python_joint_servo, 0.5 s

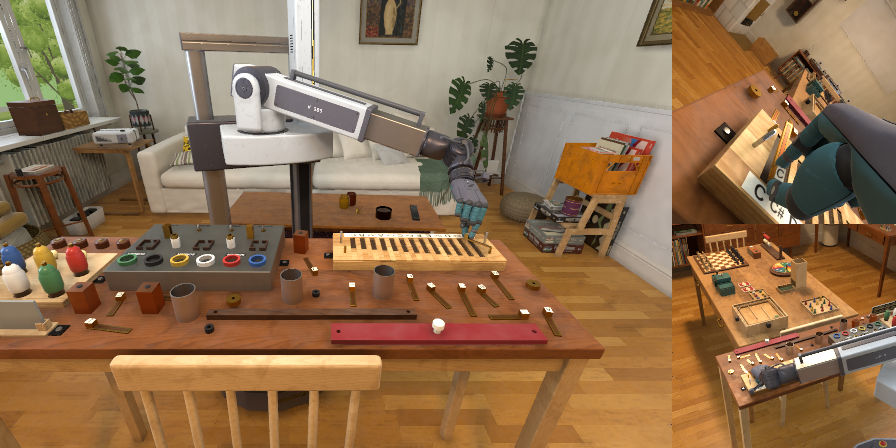R joints -53 76 139 -56 -70 82, 579 429 49, 22 -22 -95, 94 -22 27, 0, tips 14 37 123, 16 64 123, 7 32 70, -8 28 64, -17 31 56. Torso joints 706. Base. Camera 1156 -145 426, -84 31 -44, 34 94 2
arm.servo_j([-0.926, 1.328, 0.139, -0.983, -1.222, 1.434])
arm.gripper.move(0.000)
arm.move_thumb(0.014, 0.037, 0.123)
arm.move_index(0.016, 0.064, 0.123)
arm.move_middle(0.007, 0.032, 0.070)
arm.move_ring(-0.008, 0.028, 0.064)
arm.move_little(-0.017, 0.031, 0.056)
torso.move(0.706)
base.move(0.000, 0.000, 0.000)

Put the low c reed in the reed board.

arm.gripper.move(0.010)
arm.move_thumb(0.015, 0.024, 0.122)
arm.move_index(0.015, 0.072, 0.123)
arm.move_middle(0.007, 0.033, 0.075)
arm.move_ring(-0.008, 0.028, 0.068)
arm.move_little(-0.017, 0.031, 0.061)
